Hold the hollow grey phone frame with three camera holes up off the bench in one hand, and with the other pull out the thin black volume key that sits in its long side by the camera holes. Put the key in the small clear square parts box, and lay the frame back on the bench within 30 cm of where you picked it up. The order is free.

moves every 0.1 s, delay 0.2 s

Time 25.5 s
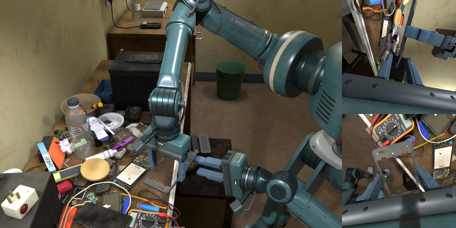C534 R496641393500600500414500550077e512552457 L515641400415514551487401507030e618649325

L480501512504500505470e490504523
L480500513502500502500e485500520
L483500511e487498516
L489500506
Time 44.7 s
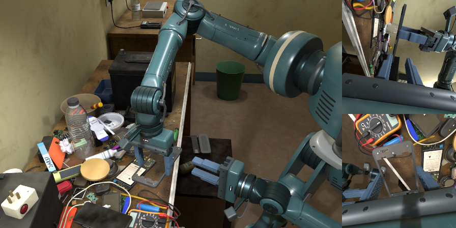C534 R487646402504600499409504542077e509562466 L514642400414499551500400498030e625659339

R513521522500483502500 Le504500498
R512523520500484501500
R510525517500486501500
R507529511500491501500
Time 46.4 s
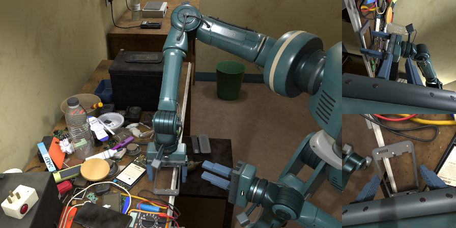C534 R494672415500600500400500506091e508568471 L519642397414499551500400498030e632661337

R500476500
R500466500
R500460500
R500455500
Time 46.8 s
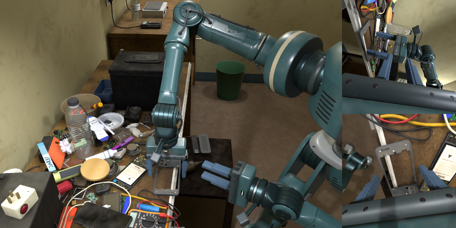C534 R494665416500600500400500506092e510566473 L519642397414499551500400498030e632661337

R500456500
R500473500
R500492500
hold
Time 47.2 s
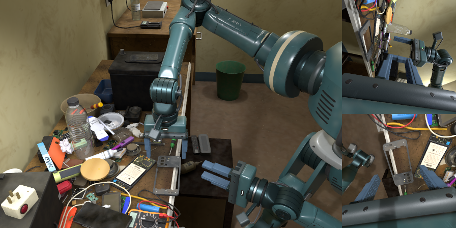C534 R494646415500600499400500506092e515560480 L519642397414499551500400498030e632661337

hold
R500500500
hold
hold
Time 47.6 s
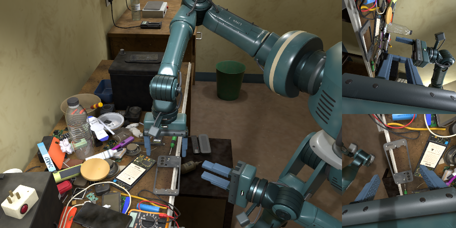C534 R494646416500600500400500506092e515560481 L519642397414499551500400498030e632661337

hold
hold
hold
hold
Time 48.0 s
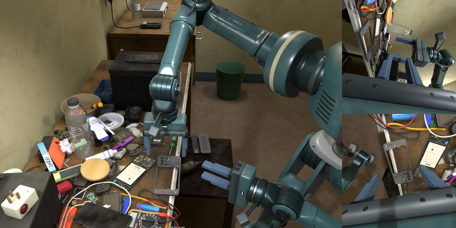C534 R494646416500600500400500506092e515560480 L519642397414499551500400498030e632661337

done
